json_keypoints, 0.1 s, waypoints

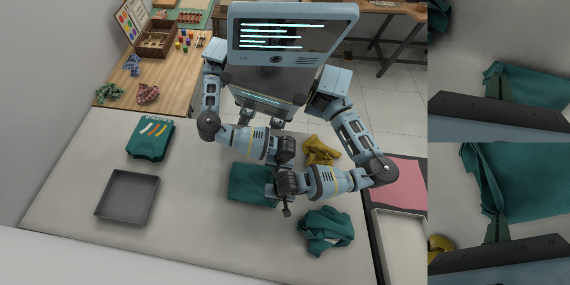R 347 167 838, 1 0 -100, 24 -97 0, 4. L 482 206 837, 0 -1 -100, 26 -97 1, 4. Base. Camera 806 107 1741, -45 -25 -86, -43 90 -3
{"right": {"points": [346.1, 167.2, 958.5, 343.9, 178.3, 838.4, 349.6, 155.5, 838.5]}, "left": {"points": [481.1, 206.9, 956.6, 484.6, 194.6, 836.7, 478.5, 217.3, 836.4]}, "base": [0.0, 0.0, 0.000]}

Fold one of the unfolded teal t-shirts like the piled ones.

{"right": {"points": [347.5, 155.6, 986.7, 345.5, 166.5, 866.7, 351.0, 145.0, 866.7]}, "left": {"points": [484.8, 195.4, 984.6, 487.7, 185.1, 864.6, 482.5, 204.5, 864.5]}, "base": [-0.1, 0.6, 0.000]}
